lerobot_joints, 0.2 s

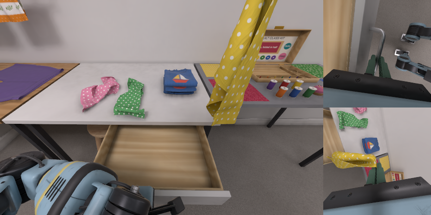R joints 163 38 -66 87 88 -99 -42, 541 -203 1269, 73 17 -66, 67 1 74, 2. L joints 96 22 -86 139 53 -102 18, 314 32 713, 18 -14 -97, -98 1 -18, 12. Torso joints 267. Base. Head 0 40. Camera 241 0 1177, 77 0 -64, 0 -100 0
{"right_j1.pos": 163.3, "right_j2.pos": 37.7, "right_j3.pos": -66.3, "right_j4.pos": 87.4, "right_j5.pos": 87.7, "right_j6.pos": -99.5, "right_j7.pos": -42.3, "right_grip.pos": 2, "left_j1.pos": 96.0, "left_j2.pos": 21.8, "left_j3.pos": -85.8, "left_j4.pos": 138.6, "left_j5.pos": 53.2, "left_j6.pos": -101.5, "left_j7.pos": 18.1, "left_grip.pos": 11, "t1.pos": 266.7, "forward.pos": 0.0, "left.pos": 0.0, "turn_left.pos": 0.0, "pan.pos": 0.0, "tilt.pos": 39.9}

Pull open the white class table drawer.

{"right_j1.pos": 163.4, "right_j2.pos": 37.7, "right_j3.pos": -66.3, "right_j4.pos": 87.5, "right_j5.pos": 87.6, "right_j6.pos": -99.4, "right_j7.pos": -42.2, "right_grip.pos": 0, "left_j1.pos": 96.0, "left_j2.pos": 21.8, "left_j3.pos": -85.8, "left_j4.pos": 138.7, "left_j5.pos": 53.4, "left_j6.pos": -101.5, "left_j7.pos": 18.2, "left_grip.pos": 6, "t1.pos": 266.7, "forward.pos": 0.2, "left.pos": 0.0, "turn_left.pos": 0.0, "pan.pos": 0.0, "tilt.pos": 39.8}
